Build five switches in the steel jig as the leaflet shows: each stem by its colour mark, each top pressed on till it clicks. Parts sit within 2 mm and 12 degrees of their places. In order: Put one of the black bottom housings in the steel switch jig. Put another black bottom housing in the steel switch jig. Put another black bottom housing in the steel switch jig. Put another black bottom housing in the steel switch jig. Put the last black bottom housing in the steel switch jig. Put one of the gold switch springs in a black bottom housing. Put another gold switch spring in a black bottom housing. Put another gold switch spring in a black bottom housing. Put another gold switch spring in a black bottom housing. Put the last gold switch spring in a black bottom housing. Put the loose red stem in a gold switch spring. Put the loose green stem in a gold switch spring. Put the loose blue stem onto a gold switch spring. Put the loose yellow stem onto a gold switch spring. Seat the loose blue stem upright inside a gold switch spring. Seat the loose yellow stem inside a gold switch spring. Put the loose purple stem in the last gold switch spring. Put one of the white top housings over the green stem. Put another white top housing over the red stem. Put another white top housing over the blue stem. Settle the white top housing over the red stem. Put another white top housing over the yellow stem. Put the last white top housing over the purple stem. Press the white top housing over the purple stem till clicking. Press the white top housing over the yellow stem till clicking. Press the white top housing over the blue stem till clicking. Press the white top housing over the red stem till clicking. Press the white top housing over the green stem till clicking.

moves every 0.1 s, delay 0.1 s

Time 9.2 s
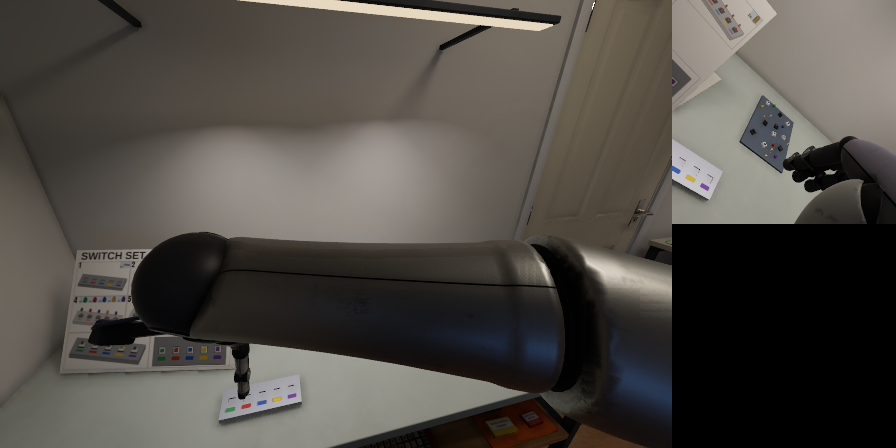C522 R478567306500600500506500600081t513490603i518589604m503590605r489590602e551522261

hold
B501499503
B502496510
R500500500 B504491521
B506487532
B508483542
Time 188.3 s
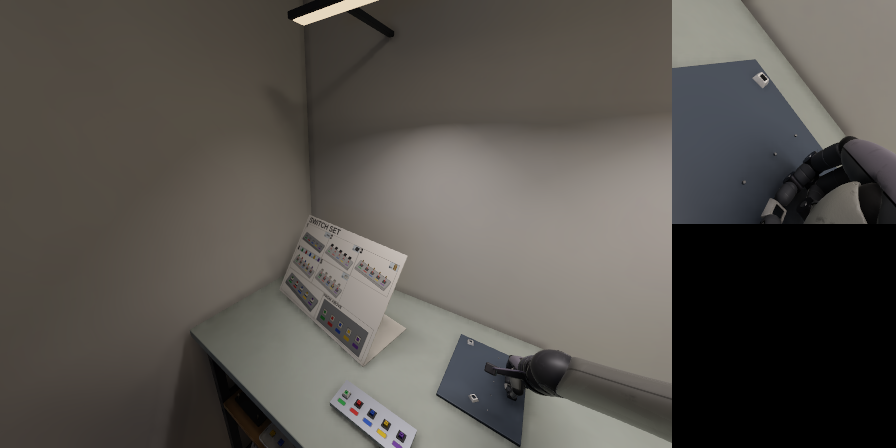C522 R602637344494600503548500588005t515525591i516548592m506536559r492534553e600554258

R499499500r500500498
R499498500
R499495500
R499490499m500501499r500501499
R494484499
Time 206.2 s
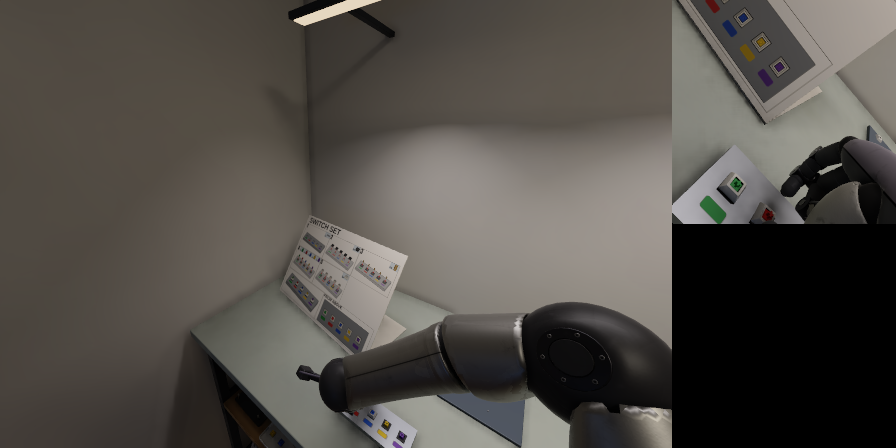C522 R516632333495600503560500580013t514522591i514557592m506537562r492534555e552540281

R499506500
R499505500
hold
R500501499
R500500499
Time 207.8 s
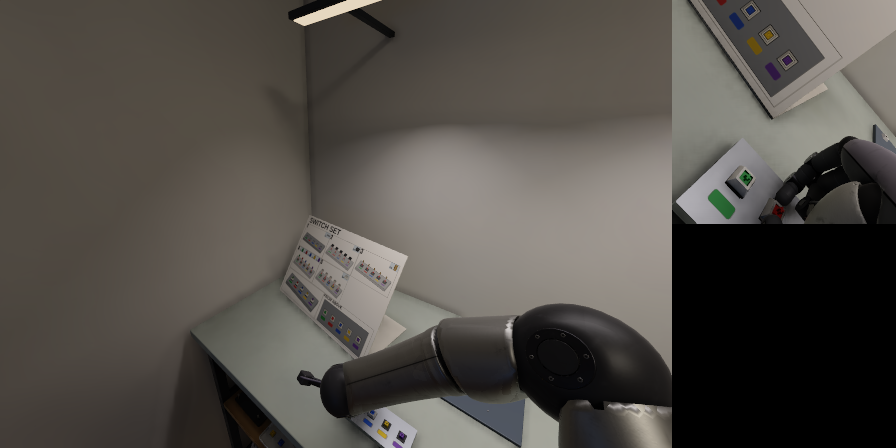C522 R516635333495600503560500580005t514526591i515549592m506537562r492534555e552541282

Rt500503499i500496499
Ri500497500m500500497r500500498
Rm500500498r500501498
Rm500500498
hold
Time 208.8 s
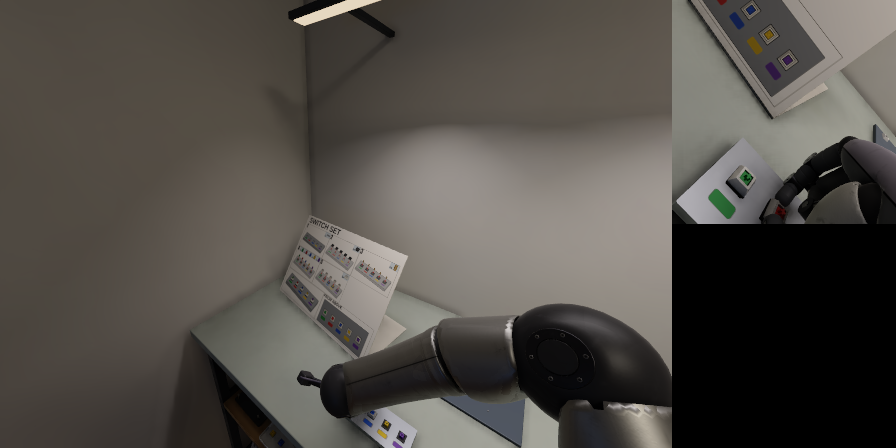C522 R516635333495600503560500580004t514526590i515548592m506537558r492535552e551541282

hold
hold
hold
hold
hold
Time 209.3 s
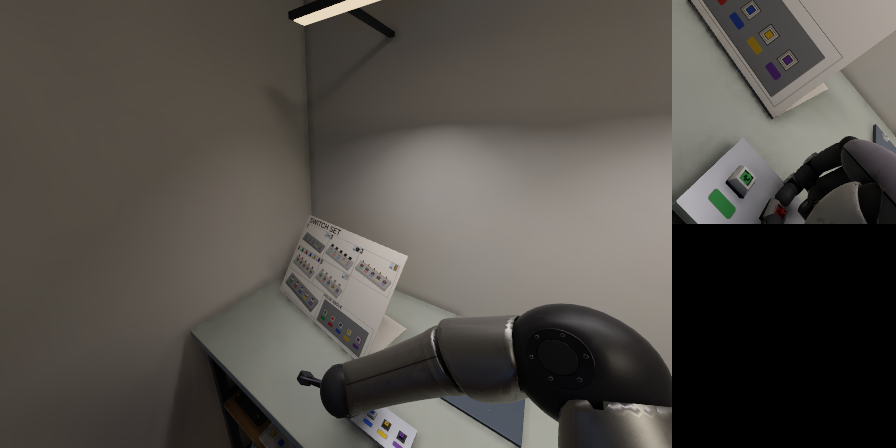C522 R516635333495600503560500580004t514526590i515548592m506537558r492535552e551541282

hold
hold
hold
hold
hold
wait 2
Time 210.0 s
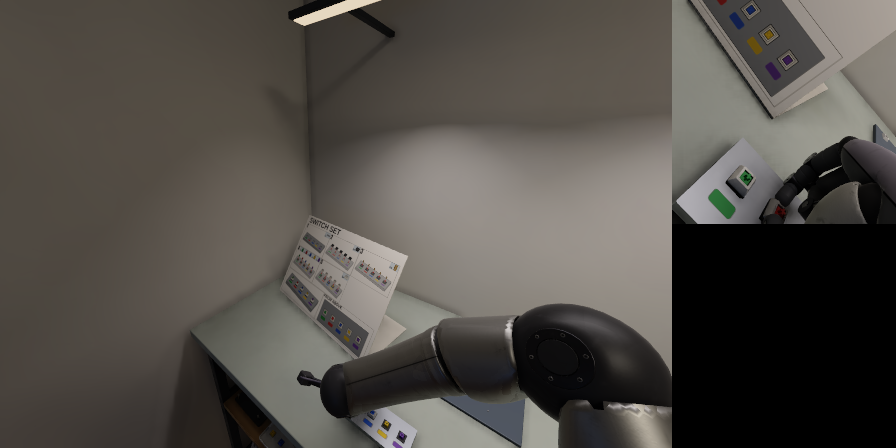C522 R516635333495600503560500580004t514526590i515548592m506537558r492535552e551541282

hold
hold
hold
hold
hold
hold
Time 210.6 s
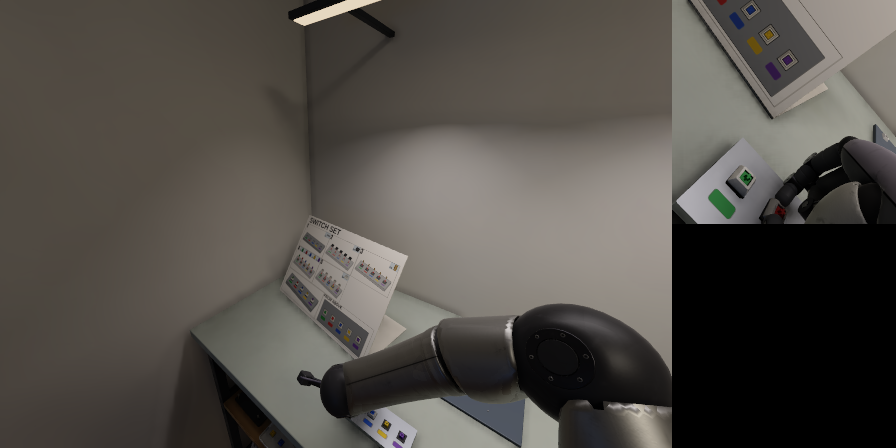C522 R516635333495600503560500580004t514526590i515548592m506537558r492535552e551541282

hold
hold
hold
hold
hold
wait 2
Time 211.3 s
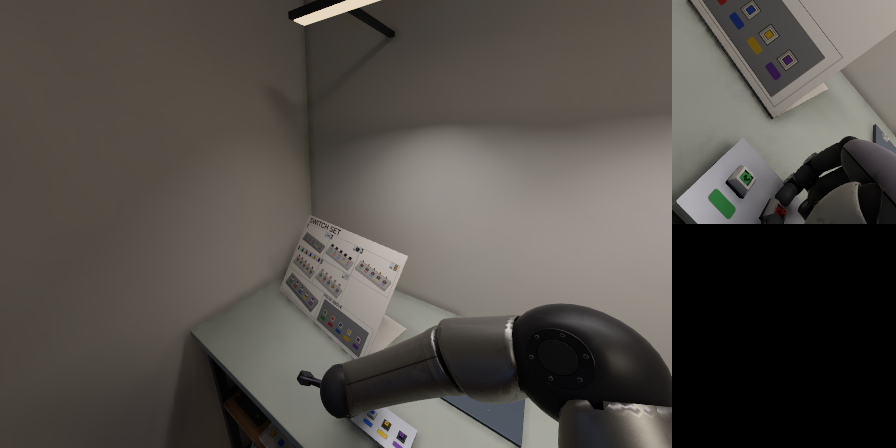C522 R516635333495600503560500580004t514526590i515548592m506537558r492535552e551541282

hold
hold
hold
hold
R500500499500501500500
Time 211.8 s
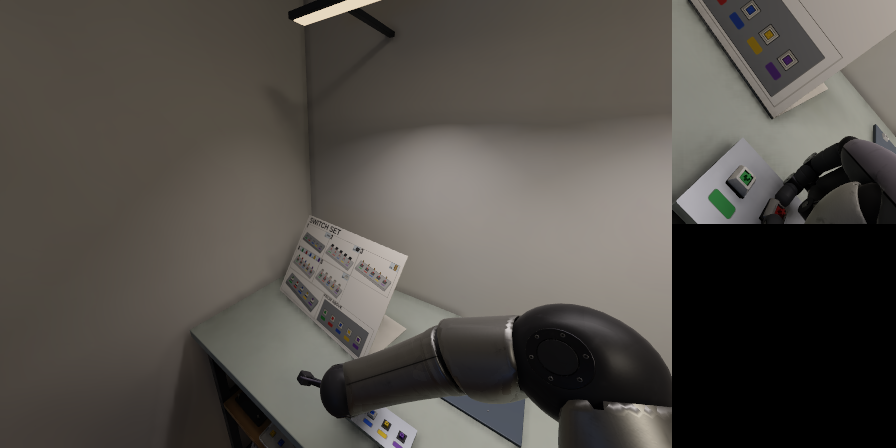C522 R516635333495600503560500580004t514526590i515548592m506537558r492535552e551541282

R500500499500502500500
R500500499500503500500
R500499499500504500500
hold
hold
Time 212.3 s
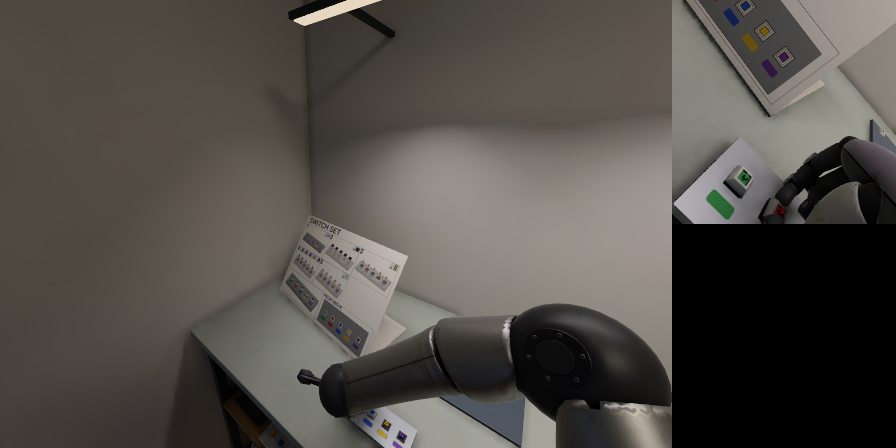C522 R517635333495600503563500578004t514526590i515548592m506537558r492535552e551541282

R499500500
hold
hold
hold
hold
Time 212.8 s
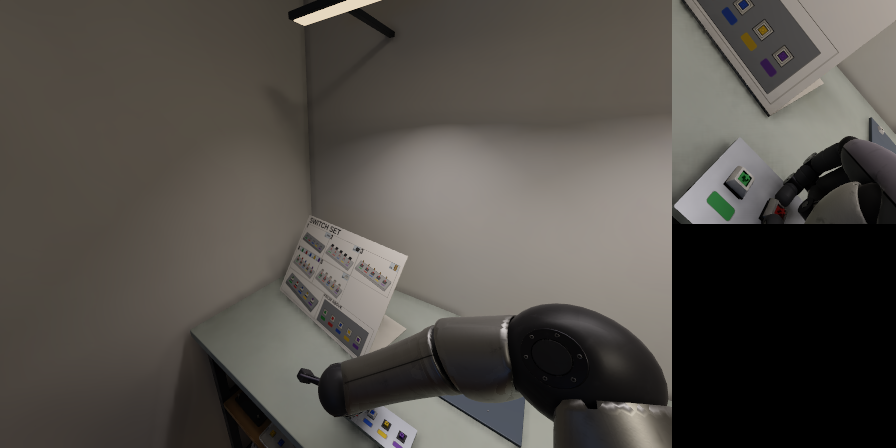C522 R516635333495600503563500577004t514526590i515548592m506537558r492535552e551541282

hold
hold
hold
hold
hold
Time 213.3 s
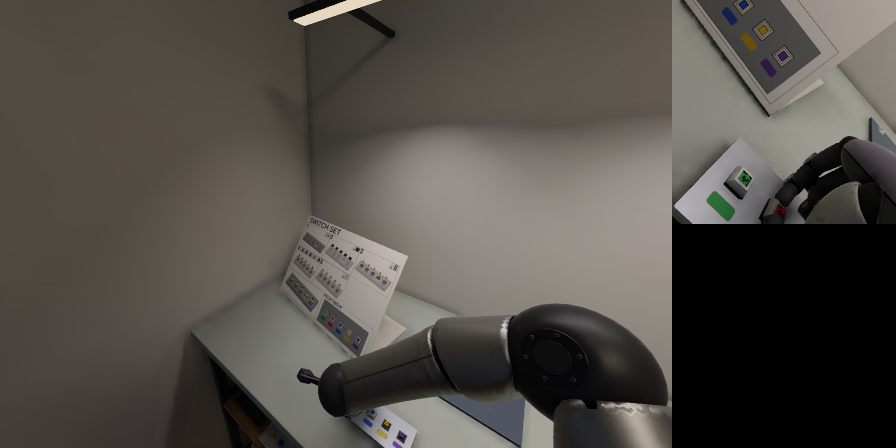C522 R516635333495600503563500577004t514526590i515548592m506537558r492535552e551541282

hold
hold
hold
hold
hold
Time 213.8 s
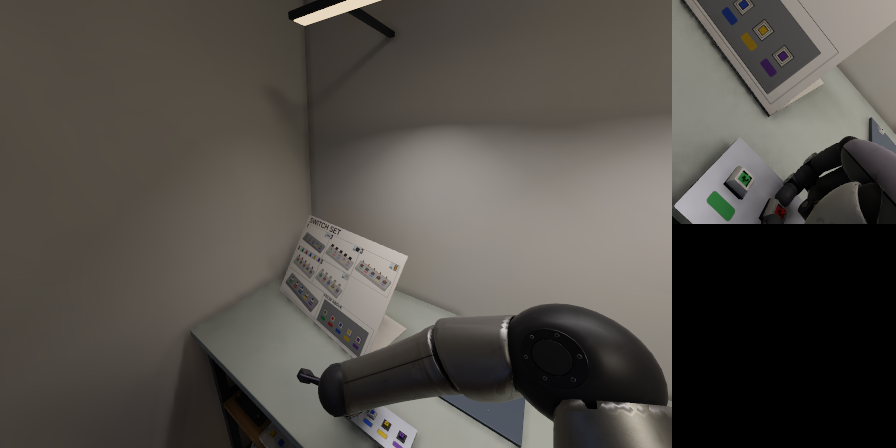C522 R516635333495600503563500577004t514526590i515548592m506537558r492535552e551541282

hold
hold
Rt502502499r500500499
hold
hold
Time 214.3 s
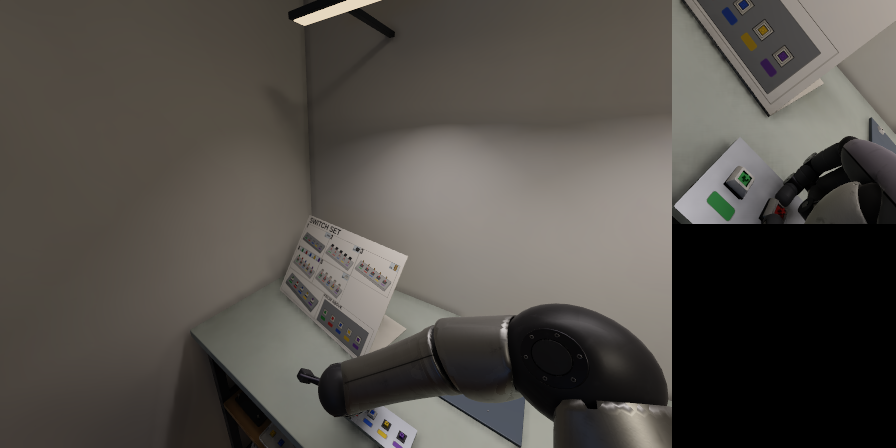C522 R516635333495600503563500577004t515526590i515548592m506537558r492535551e551541282

hold
hold
hold
hold
hold
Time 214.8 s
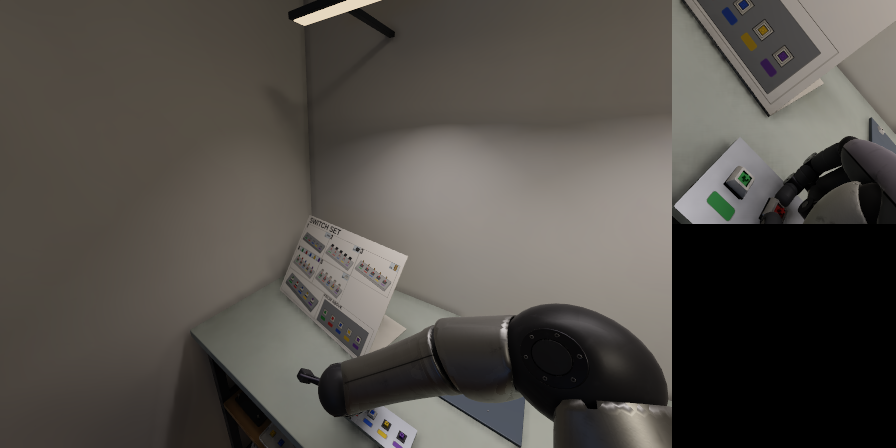C522 R516635333495600503563500577004t516526590i515548592m506537558r492535551e551541282

hold
hold
Rt499502500
hold
hold
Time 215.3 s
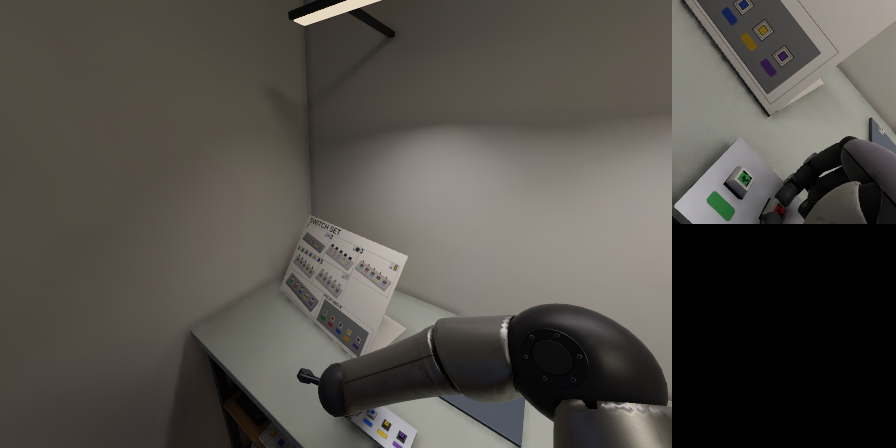C522 R516635333495600504563500577004t515526591i515548592m506537558r492535551e551541282

hold
hold
hold
hold
hold
